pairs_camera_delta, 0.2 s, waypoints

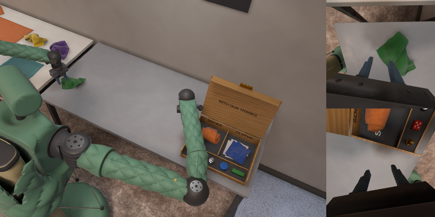R 121 55 1603, 0 55 84, 1 84 -55, 58. L -696 -192 1900, -4 63 77, 66 -57 50, 43. Base. Camera 2258, 4 -63 -78

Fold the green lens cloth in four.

R: position x=-41 y=-20 z=+17 rotation rx=-0.3 ry=-4.6 rz=-5.3 grip=-3 | L: position x=-1 y=+2 z=+3 rotation rx=-0.1 ry=+0.3 rz=+0.4 | base forward=+0 left=+0 turn_left=+0.0
